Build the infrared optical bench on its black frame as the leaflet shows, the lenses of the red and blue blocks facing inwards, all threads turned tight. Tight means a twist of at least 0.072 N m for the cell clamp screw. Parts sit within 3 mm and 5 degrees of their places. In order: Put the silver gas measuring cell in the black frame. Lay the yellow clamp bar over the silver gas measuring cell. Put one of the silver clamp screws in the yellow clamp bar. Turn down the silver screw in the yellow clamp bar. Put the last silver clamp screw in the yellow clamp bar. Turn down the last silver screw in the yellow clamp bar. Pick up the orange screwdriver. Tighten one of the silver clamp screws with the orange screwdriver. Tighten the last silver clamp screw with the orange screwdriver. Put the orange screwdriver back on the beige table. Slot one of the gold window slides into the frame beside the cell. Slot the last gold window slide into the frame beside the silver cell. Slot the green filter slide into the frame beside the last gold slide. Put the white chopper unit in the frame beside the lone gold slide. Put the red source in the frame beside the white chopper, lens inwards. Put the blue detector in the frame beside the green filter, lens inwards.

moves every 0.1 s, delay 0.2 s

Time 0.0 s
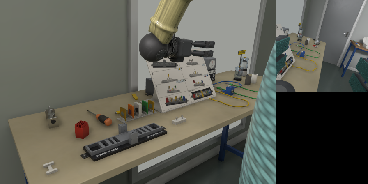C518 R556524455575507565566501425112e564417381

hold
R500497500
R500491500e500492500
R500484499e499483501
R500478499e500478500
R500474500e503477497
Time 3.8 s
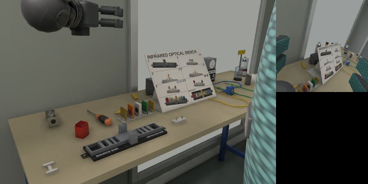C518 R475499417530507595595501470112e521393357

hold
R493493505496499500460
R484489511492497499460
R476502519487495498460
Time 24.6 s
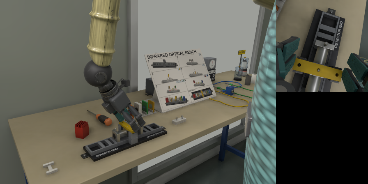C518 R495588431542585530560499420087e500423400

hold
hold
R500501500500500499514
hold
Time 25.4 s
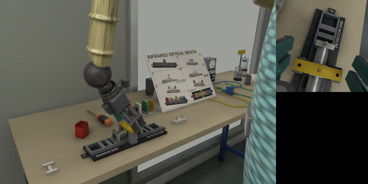C518 R495589431543585531560499420101e500424399

R512476507493490500460
R525486515485478499460
R534496522481471498460
R535502523480468498460
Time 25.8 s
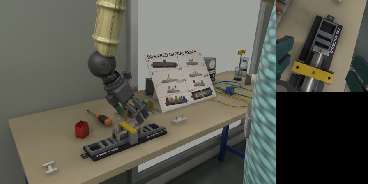C518 R499581433539587529569492428099e508417403

R534503521481467499460
R535502520483468501463
R536502520484467502500
R536503521485466502500
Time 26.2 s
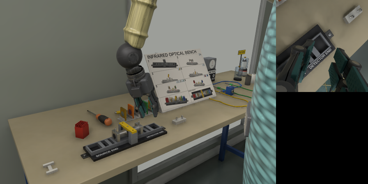C518 R514582443529594518593476474027e534414428

R535503522485466503500
R534503521486466504500
R534502520488467504500
R533503519490467505500
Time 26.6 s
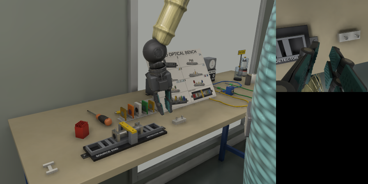C518 R529583453518598507594481528022e569418448

R531506518491467506500
R528511516492471506500e557523509
R518518511495482503500e517514507
R507519505498492501500e487505505
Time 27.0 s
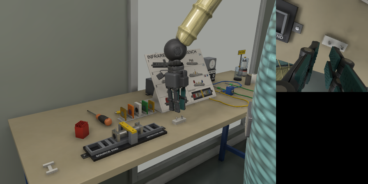C518 R543585461507600498570496571022e604428458

R500511500500497500500
hold
hold
hold
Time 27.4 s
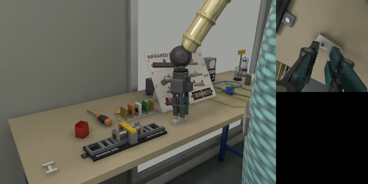C518 R546592464505600495561501580022e607432460

hold
R499501502
R500502502
R500501501
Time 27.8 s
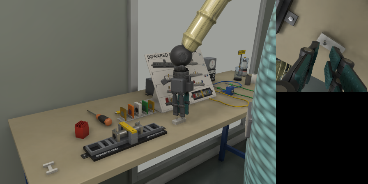C518 R546591463505600496561500580022e607432460

R500499500
hold
hold
hold
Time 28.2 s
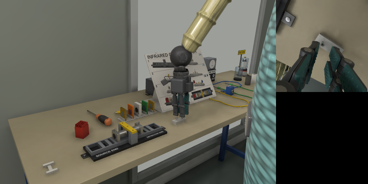C518 R546592464505600496561500579022e607432460

R499509499
R498516497
R498513497
R498506498
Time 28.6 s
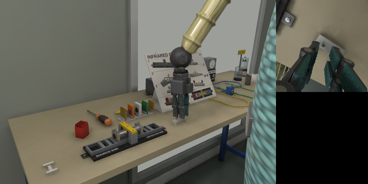C518 R546594464505600496561500579022e606433461

R500502499
hold
hold
R499499499500500500484
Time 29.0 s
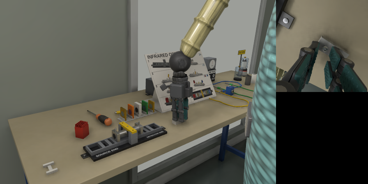C518 R546597463505600496561500579022e603436463

R500499499
hold
hold
hold
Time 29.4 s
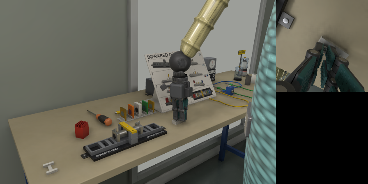C518 R546597463505600496561500579008e603436463

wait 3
R500499498
R500498497
hold
hold
R498482497500496500500
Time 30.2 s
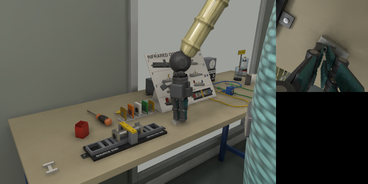C518 R546597463505600496561500579008e603435463

R494467496500490500500e503474483
R483470492499476502500e495479487
R473483487499463502500
R469492487499457502500
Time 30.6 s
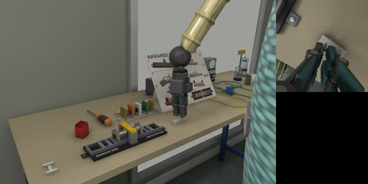C518 R545590463505600496555500583008e604430459

R470494489499455503500
R471494490499456503500
R470493488500456503500
R469493486500456502500
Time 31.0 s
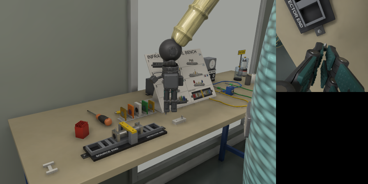C518 R533585457504600498496502600008e603431460

R469493486500456502500
R470494487500456502500
R471494489501456502500
R470494490501456502500
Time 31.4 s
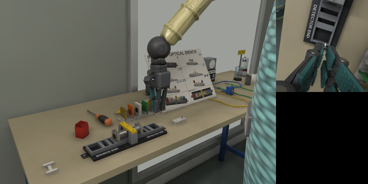C518 R519582452501600499435501576008e600436463

R470494488501456502500
R470493487501456501500
R470493487502456501500
R470493488502456501500
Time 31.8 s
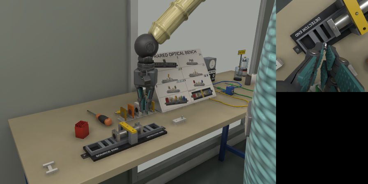C518 R506579447499600501402499518008e593439465

R470494488502456501500
R470495488502455501500
R472498488503457501500
R480509492502470501500
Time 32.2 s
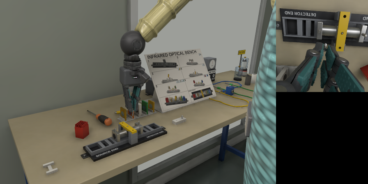C518 R493576442497600503412498453008e583441466

R489519495501484500500
R496516498501493500500
hold
hold
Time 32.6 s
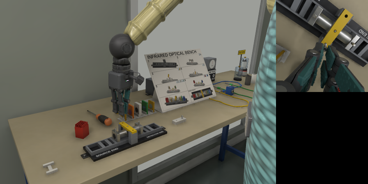C518 R484580438495600504443500418008e573444466

hold
hold
hold
hold
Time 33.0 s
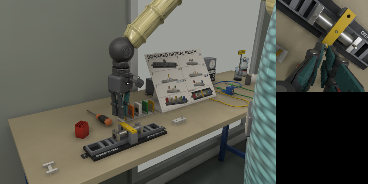C518 R484581438495600504444501417008e572444466

R500500500
hold
hold
R499501500
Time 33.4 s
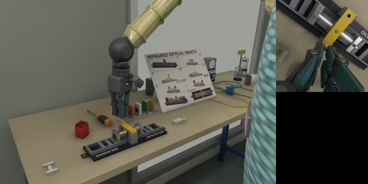C518 R484582438495600504444501417008e572444466

R498501501
hold
hold
R500500499
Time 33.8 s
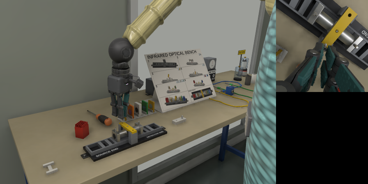C518 R484582438495600504444501417008e571444466

hold
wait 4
R500501499
R500503499
hold
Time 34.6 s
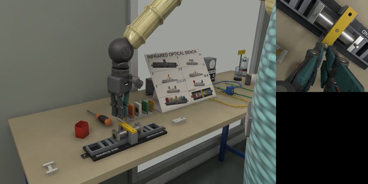C518 R484582438495600504444501417008e571444466

R499501500
hold
R500500499
hold
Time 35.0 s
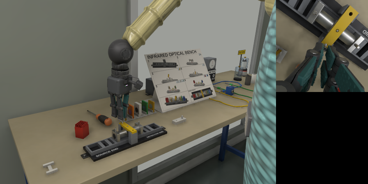C518 R483583438495600504444501417008e570445466

hold
R500499499
R501499499
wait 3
R500501499
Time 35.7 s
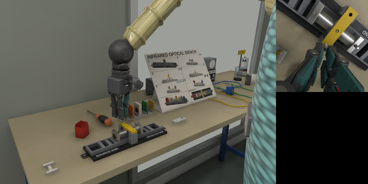C518 R484583438495600504444501417008e570445466

R500503499
R500505499
R500505500
hold
hold
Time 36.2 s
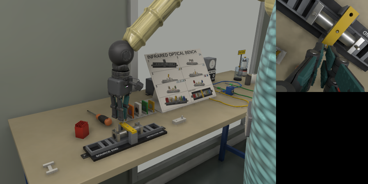C518 R484585438495600504444501417008e570445466

R500499499
R500497499
hold
R500498500
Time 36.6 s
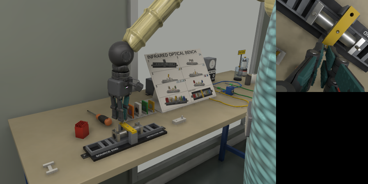C518 R484585438495600504444500417008e570445466

hold
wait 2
R499500499
hold
R499500500
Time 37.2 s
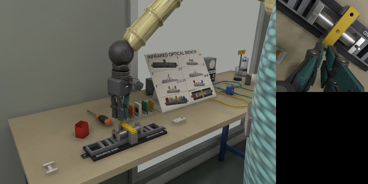C518 R484584438495600504444501417008e570445466

R500501500
R500502500
R500503499
hold
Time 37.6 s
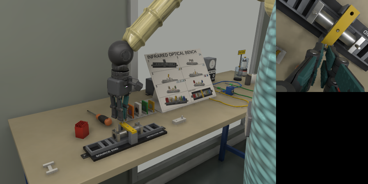C518 R484584438495600504444501417008e570445466

hold
hold
R500499500500500500508
hold
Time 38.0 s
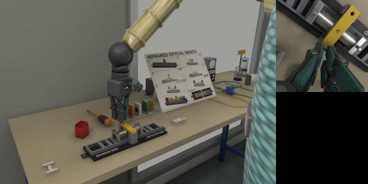C518 R484585438495600504444501417008e569446466

hold
R500500499
R500502498500494500500
R499505495500484500500
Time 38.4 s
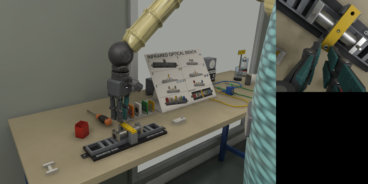C518 R483585438495600504444500417016e569446466

R498505494500472500500
R498502494500462500500
R499501494499461500500
R500502495499467500500
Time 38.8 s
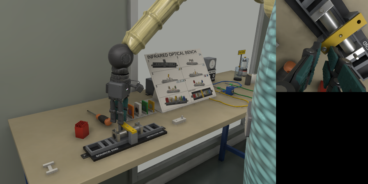C518 R483587437494600502472501404016e569448467

R500502497500479500500
R500501498500491500500
R501501499
hold
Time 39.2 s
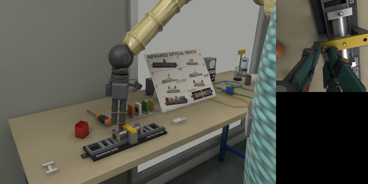C518 R483587435493600499514500401016e571451469

hold
hold
R500501500500500500491
hold
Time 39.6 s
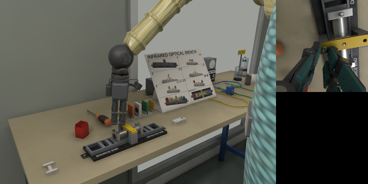C518 R483587435493600499514500401016e571451469

hold
hold
R501500499501507500500
R501499501500519500497
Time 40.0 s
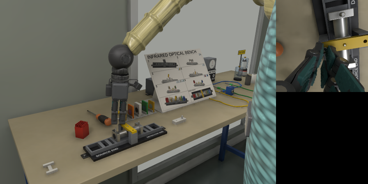C518 R483588435493600499515500401008e571451469

R501498503500531500500
R502498504500541500500e493489493
R503498504500547500500e491488492
R504498504501549500500e492488493
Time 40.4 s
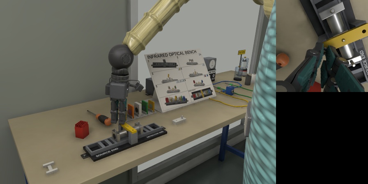C518 R483588436493600501482500402008e570449468

R505498503501550500500
R506498503500551500500
R507498502500552500500
R507498500500552499500
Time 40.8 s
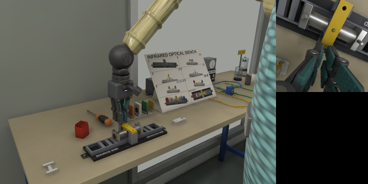C518 R484588439495600505421500439008e567445465

R507499499500553500500
R508499497500554500500
R507499496500554500500
R507499495500554500500
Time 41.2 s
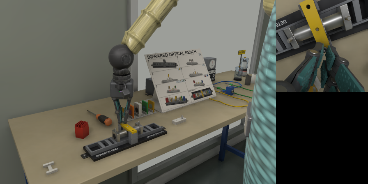C518 R487588440501600507401500513008e564442463

R506499494500554500500e489488490
R505499493500554500500e487487489
R503499492501553500500e488489490
R502499491500554500500e488489489
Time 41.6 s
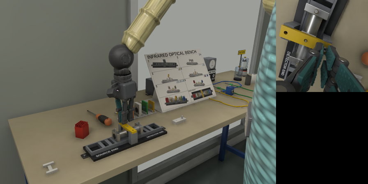C518 R490588438505600504440500580008e561438460

R501499491500554500500
R499499491500554500500
R498499491500553500500
R496499492500553500500e482486483
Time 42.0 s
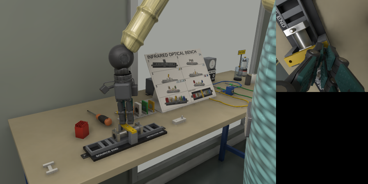C518 R491588435506600499517500599008e555433455

R495499493499553500500e479484480
R494499494499553500500
R494499495500553500500
R493499496500552500500
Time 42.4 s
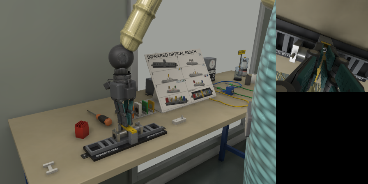C518 R489588433504600494583500556008e547427448

R493499497500551500500
R494499498500543500500
R496499499500532500500e490495488
R498499498500518500500e498498496
